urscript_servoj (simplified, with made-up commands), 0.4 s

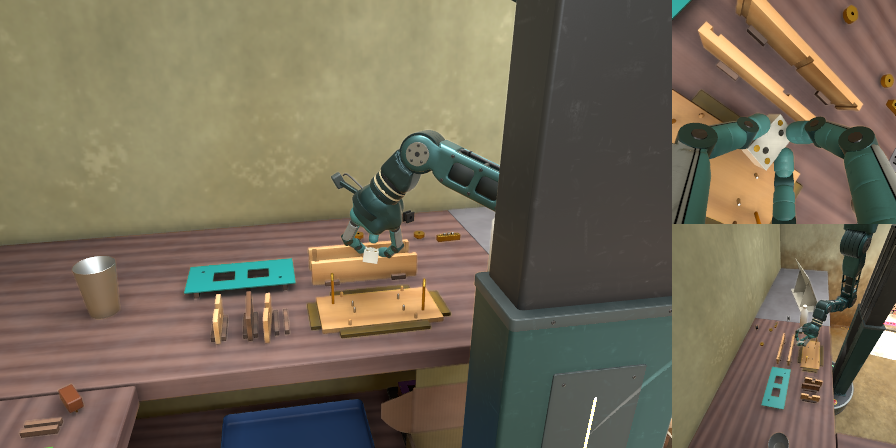R joints -53 -24 135 8 -69 120, 275 182 102, 52 -3 -86, 18 -97 14, 21, tips 0 -23 152, 10 6 148, -20 11 152. Torso joints 783. Base. Camera -621 358 534, 91 -11 -39, -13 -99 -3
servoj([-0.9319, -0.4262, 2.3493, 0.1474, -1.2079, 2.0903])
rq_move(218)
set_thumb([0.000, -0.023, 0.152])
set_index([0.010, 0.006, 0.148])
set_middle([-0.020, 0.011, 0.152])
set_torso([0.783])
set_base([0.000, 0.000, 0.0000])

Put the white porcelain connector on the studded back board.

servoj([-1.5205, -0.4405, 2.2211, -0.2767, -1.0742, 2.4607])
rq_move(244)
set_thumb([0.000, -0.015, 0.149])
set_index([0.010, 0.005, 0.148])
set_middle([-0.009, 0.005, 0.147])
set_base([0.000, 0.000, 0.0002])
